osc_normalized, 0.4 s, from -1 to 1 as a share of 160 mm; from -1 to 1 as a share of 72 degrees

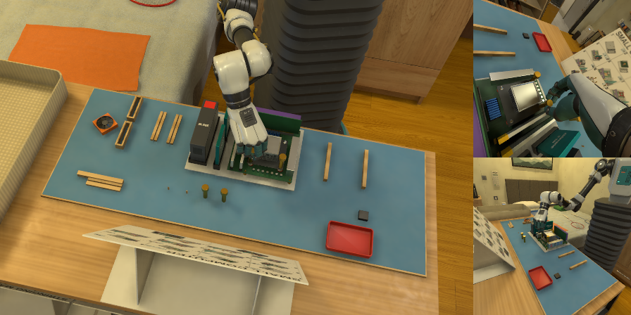R 529 -316 98, 0 0 -100, 94 34 0, 12, tips 15 32 125, 23 59 126, 7 58 126, -10 40 66, -22 39 59. Base. Camera 1211 -505 1113, -54 12 -83, 15 99 5

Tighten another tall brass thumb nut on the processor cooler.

[-0.006, 0.001, 0.001, 0.000, 0.002, -0.238, 1.00, 0.012, 0.105, -0.045, -0.007, -0.050, -0.015, -0.001, -0.046, -0.018, 0.000, 0.000, -0.033, 0.005, 0.000, -0.017, 0.000, 0.000, 0.000]
